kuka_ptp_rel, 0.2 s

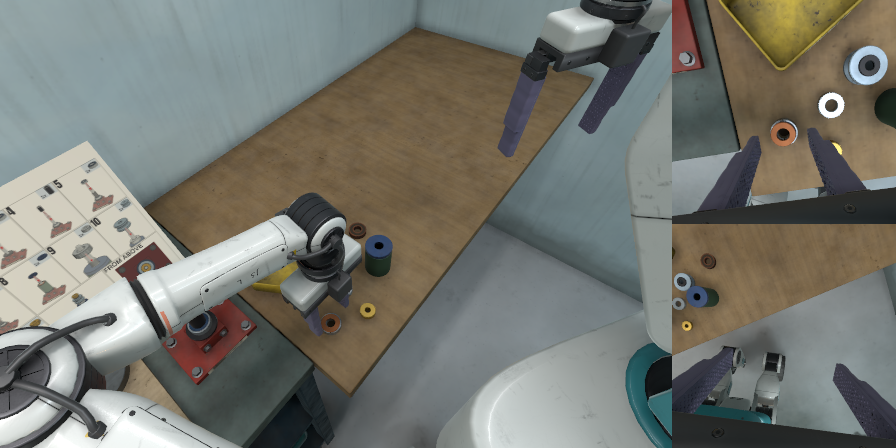R joints 151 27 -122 87 -39 97 -133, 410 -161 317, 0 0 -100, 0 -100 0, 128. L joints 117 50 -115 122 -77 78 -83, 376 204 52, 0 0 -100, 50 -87 0, 60. Torso joints 306. Base. Camera 95 249 658, 61 -16 -78, -31 -95 -6

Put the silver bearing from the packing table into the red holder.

L: PTP_REL {A1 -1.03, A2 -0.08, A3 -0.49, A4 0.13, A5 -1.22, A6 -0.87, A7 0.32}
